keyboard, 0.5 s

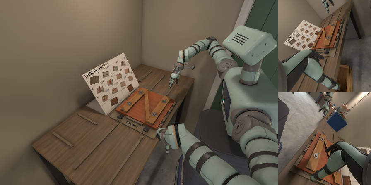R 239 556 827, -1 100 0, -70 0 -71, 55, tips 13 -6 104, 13 86 105, 5 37 63. L 112 591 403, 0 100 0, 38 0 -92, 56, tips 13 8 104, 13 -85 105, 6 -37 62. Base. Camera 713, 1 60 80, 100 -1 0

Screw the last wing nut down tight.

R> d25 r32 w20 z5 thumb -1 -1 0 index 0 1 0 L> z4 thumb -1 1 0
